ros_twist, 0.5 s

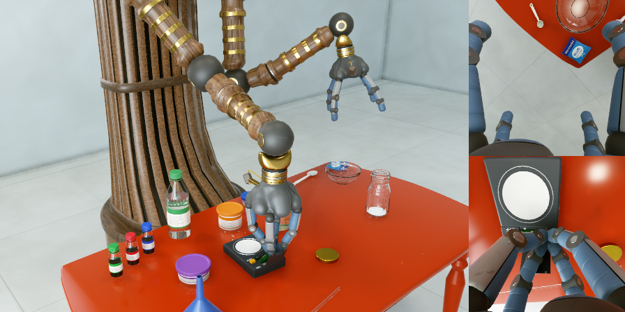R 713 -180 47, 0 -2 -100, 79 61 -1, 2, tips 0 -9 179, 10 2 181, 0 12 181, -11 2 180. L 468 451 232, 20 11 -97, 1 -99 -11, 195, tips 0 110 179, 110 0 179, 0 -110 179, -110 0 179. Camera 1439 -895 689, -72 59 -37, 64 77 -2

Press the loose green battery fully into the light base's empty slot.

right_twist: {linear: {x: 0.000, y: 0.000, z: 0.000}, angular: {x: 0.00, y: 0.00, z: 0.00}}
right_gripper: {position: 0.000}
right_thumb: {thumb_x: 0.000, thumb_y: 0.000, thumb_z: 0.000}
right_index: {index_x: 0.000, index_y: 0.000, index_z: 0.000}
right_middle: {middle_x: 0.000, middle_y: 0.000, middle_z: 0.000}
right_ring: {ring_x: 0.000, ring_y: 0.000, ring_z: 0.000}
left_twist: {linear: {x: 0.000, y: 0.000, z: 0.000}, angular: {x: 0.00, y: 0.00, z: 0.00}}
left_gripper: {position: 0.195}
left_thumb: {thumb_x: 0.000, thumb_y: 0.000, thumb_z: 0.000}
left_index: {index_x: 0.000, index_y: 0.000, index_z: 0.000}
left_middle: {middle_x: 0.000, middle_y: 0.000, middle_z: 0.000}
left_ring: {ring_x: 0.000, ring_y: 0.000, ring_z: 0.000}
